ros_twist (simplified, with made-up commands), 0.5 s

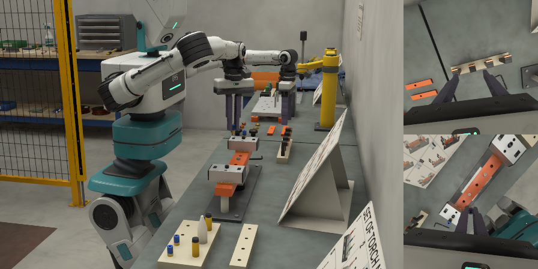R 351 20 206, -1 -1 -100, -82 -57 1, 14. L 470 428 137, 0 0 -100, -3 -100 0, 75. Base. Camera 774 -1536 649, -31 91 -28, 95 32 -1

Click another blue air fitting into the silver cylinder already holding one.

right_twist: {linear: {x: 0.032, y: 0.112, z: -0.035}, angular: {x: 0.00, y: 0.00, z: 0.00}}
right_gripper: {position: 0.000}
left_twist: {linear: {x: 0.000, y: 0.000, z: 0.000}, angular: {x: 0.00, y: 0.00, z: 0.00}}
left_gripper: {position: 0.075}
cmd_vel: {linear: {x: 0.000, y: 0.000}, angular: {z: 0.000}}
